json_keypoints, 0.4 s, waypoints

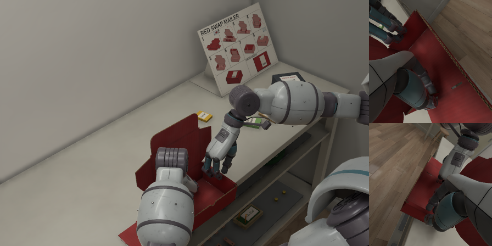R 636 -76 85, 3 -9 -100, 10 99 -9, 11, tips 22 46 152, 29 75 155, 6 80 157. L 673 121 30, 27 34 -90, -4 94 34, 68, tips 19 -33 155, 29 -52 145, 3 -190 124. Base. Camera -90 835 1154, 56 -57 -60, -71 -70 0
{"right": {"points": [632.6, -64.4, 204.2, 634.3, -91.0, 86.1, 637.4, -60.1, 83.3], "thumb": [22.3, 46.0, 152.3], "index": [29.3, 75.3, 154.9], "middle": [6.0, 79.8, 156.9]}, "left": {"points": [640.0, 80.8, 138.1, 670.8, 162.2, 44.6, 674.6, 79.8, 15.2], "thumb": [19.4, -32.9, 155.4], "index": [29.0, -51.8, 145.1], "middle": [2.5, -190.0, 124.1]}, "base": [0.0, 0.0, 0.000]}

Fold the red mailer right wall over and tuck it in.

{"right": {"points": [637.7, -52.6, 213.4, 634.8, -97.4, 100.9, 637.0, -65.2, 92.9], "thumb": [21.3, 42.1, 153.3], "index": [29.3, 75.3, 154.8], "middle": [6.0, 76.7, 155.3]}, "left": {"points": [642.3, 73.5, 119.7, 670.9, 157.9, 31.5, 673.5, 92.6, -0.2], "thumb": [19.1, -45.7, 153.5], "index": [29.1, -42.3, 139.1], "middle": [9.1, -178.6, 135.8]}, "base": [0.0, 0.1, 0.000]}
